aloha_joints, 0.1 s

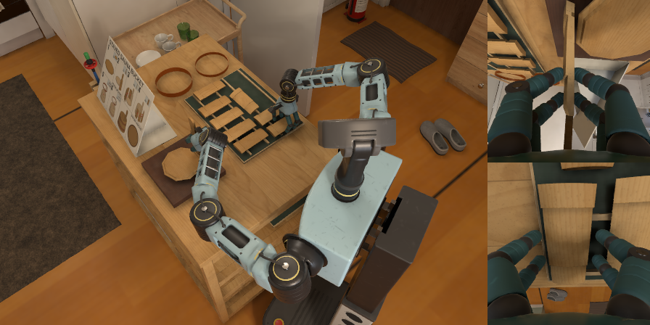R joints 87 76 -110 89 -86 64 -147, 451 -437 38, 3 8 -100, 93 -36 0, 64, tips 19 -40 131, 19 40 131, -19 40 131, -19 -40 131. L joints 78 -3 -91 58 -134 51 147, 649 -124 143, 65 -28 -71, 35 94 -5, 7, tips 19 11 130, 19 -12 131, -19 -10 131, -19 11 131. Torso joints 766. Base. Camera -45 533 1328, 34 -46 -82, -84 -54 -5
[1.367, -0.058, -1.585, 1.009, -2.342, 0.890, 2.564, 0.06, 0.019, 0.011, 0.130, 0.019, -0.012, 0.131, -0.019, -0.010, 0.131, -0.019, 0.011, 0.131, 1.511, 1.319, -1.914, 1.561, -1.504, 1.120, -2.561, 0.57, 0.019, -0.040, 0.131, 0.019, 0.040, 0.131, -0.019, 0.040, 0.131, -0.019, -0.040, 0.131, 0.766, 0.000, 0.000, 0.000]

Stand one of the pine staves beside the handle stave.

[1.363, -0.045, -1.582, 1.015, -2.332, 0.880, 2.550, 0.00, 0.019, -0.004, 0.123, 0.019, 0.013, 0.117, -0.019, 0.011, 0.120, -0.019, -0.011, 0.120, 1.500, 1.315, -1.917, 1.558, -1.507, 1.105, -2.559, 0.58, 0.019, -0.039, 0.131, 0.019, 0.041, 0.131, -0.019, 0.040, 0.131, -0.019, -0.040, 0.131, 0.766, 0.000, 0.000, 0.000]
